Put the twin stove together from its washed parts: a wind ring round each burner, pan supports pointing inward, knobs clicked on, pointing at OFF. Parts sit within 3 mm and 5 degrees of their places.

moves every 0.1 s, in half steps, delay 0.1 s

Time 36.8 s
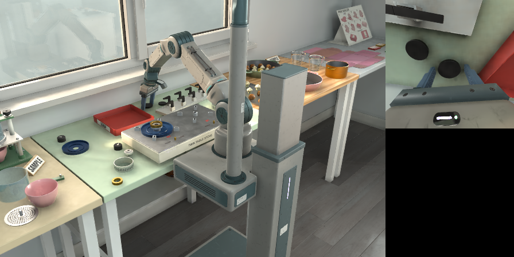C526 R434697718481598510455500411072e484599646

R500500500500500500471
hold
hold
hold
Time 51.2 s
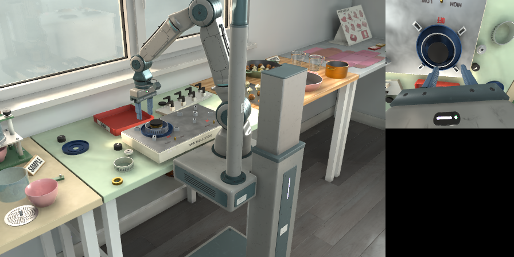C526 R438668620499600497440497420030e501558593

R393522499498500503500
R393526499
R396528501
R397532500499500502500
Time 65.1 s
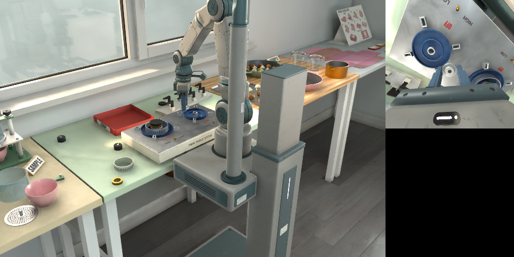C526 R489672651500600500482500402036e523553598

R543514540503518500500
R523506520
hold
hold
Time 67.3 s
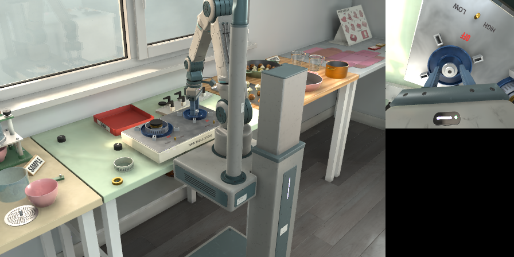C526 R497681658500600500471500404049e520556606

R493456490
R473452459
R454464428500500500507
R442476408
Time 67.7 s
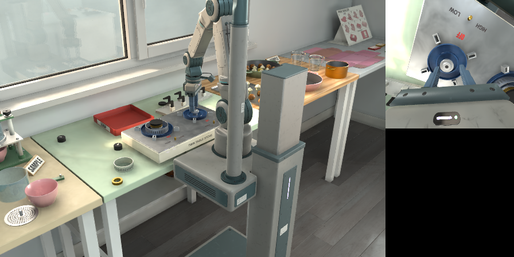C526 R495674655499600500471500404049e523554599

R438482403
R438488403
R438492400
R438492400
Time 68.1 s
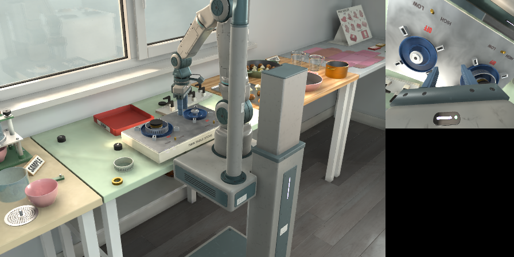C526 R480670633500600500471500404056e527551587

R438494400
R437498402
R437502402
R437508402500500500500
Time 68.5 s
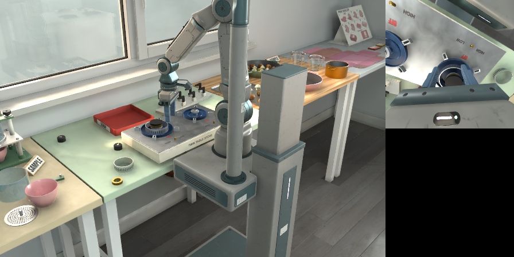C526 R468669612500600500471500404056e526551583

R437514402
R438520403
R437524404
R439528406
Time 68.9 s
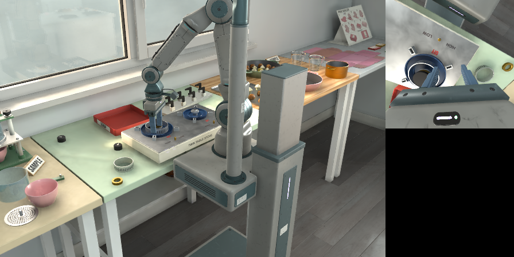C526 R456672594500600501471501404056e519552585

R437532404
R440536404
R441538405
R440538407
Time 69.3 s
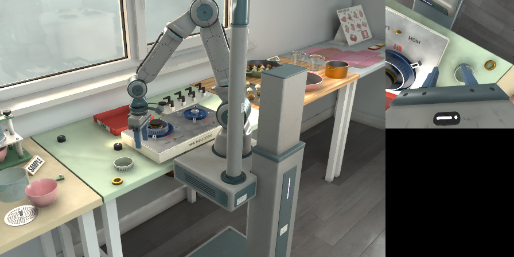C526 R442679571500600500471500404056e499558585

R440538407
R442540408
R445540413
R456534432
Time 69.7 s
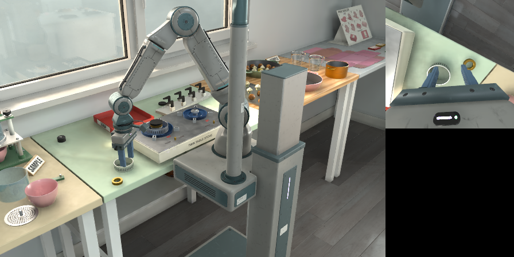C526 R430687552500600500471500404056e482566579

R469524451
R484510475
hold
R502500501500500500500
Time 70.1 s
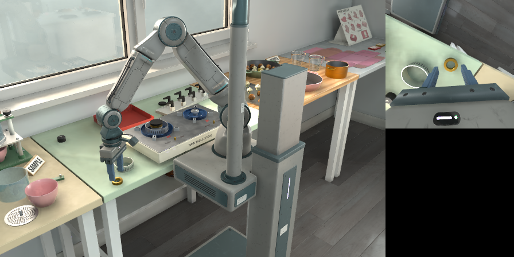C526 R424691543500600500471500404056e477570575

hold
R500502500
R501512498
R501522498
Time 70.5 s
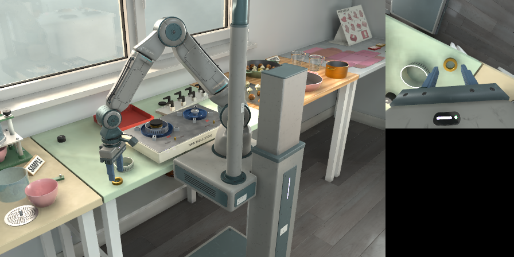C526 R424692543500600500471500404056e477570575

R501528498
R501524498
R501518498
R500512500
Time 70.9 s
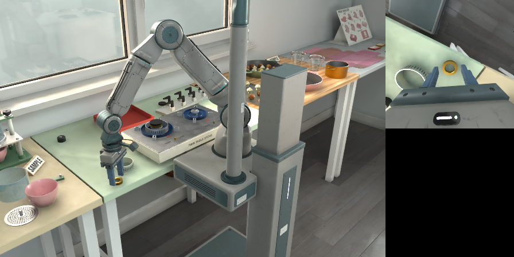C526 R425697543500600500471500404056e473573574

hold
hold
R500500500500500500471
hold
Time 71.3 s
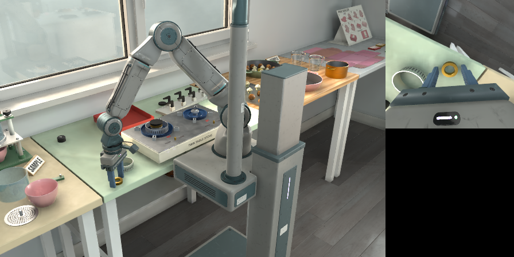C526 R424698543500600500471500404056e473573574

hold
hold
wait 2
R504478505
R511456516
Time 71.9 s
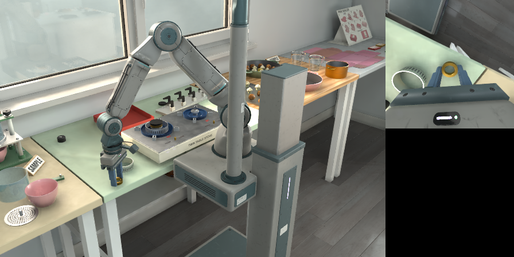C526 R425698543500600500471500404038e474573574

R527444543
R544446571
R555450590
R560454593
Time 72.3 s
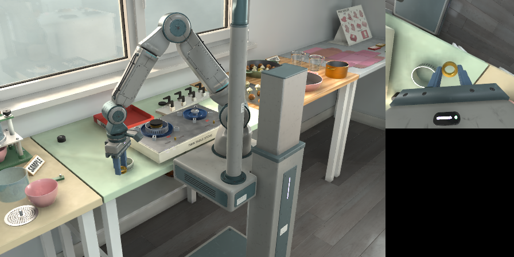C526 R430689551500600500471500404038e483566579

R560460593
R560464593
R559466595
R559466595
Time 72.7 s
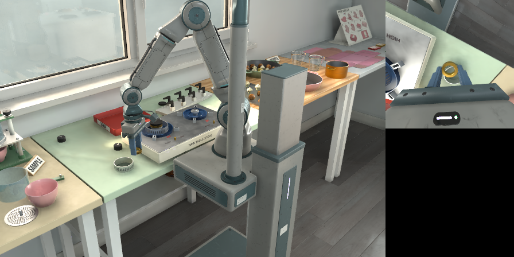C526 R442680570500600500471500404038e500557585

R560468596
R561468594
R560472596
R560474596500500500500
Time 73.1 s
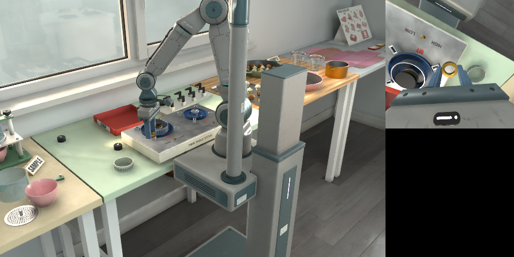C526 R456672593500600500471500404038e520552585

R562478597
R562482597
R563492598
R562500600
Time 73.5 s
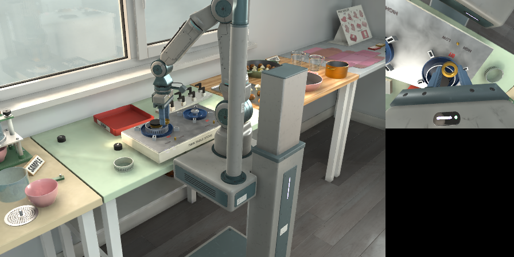C526 R467669610499600500471499404038e527551583

R561504602
R559508600
R559510600
R562512600
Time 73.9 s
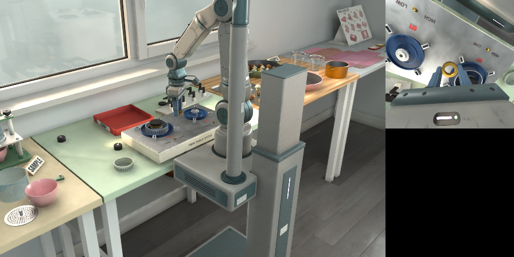C526 R480669631499600500471500404038e527551586

R561514599
R559514595
R546512578
R533510553
